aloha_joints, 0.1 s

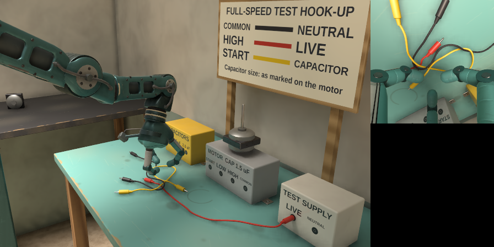R joints -104 54 29 -8 -109 -16, -45 519 897, -10 19 -98, -49 84 22, 32, tips 0 -25 136, 21 12 136, -21 12 136. Torso joints 744. Base. Camera 761 88 1341, -80 51 -32, 54 84 0
[-1.823, 0.934, 0.514, -0.143, -1.907, -0.285, 0.22, 0.000, -0.025, 0.136, 0.021, 0.012, 0.136, -0.021, 0.012, 0.136, 0.744, 0.000, 0.000, 0.000]

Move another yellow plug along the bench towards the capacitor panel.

[-1.812, 0.924, 0.519, 0.041, -1.924, 0.012, 0.22, 0.000, -0.024, 0.136, 0.022, 0.013, 0.136, -0.022, 0.012, 0.136, 0.744, 0.000, 0.000, 0.000]
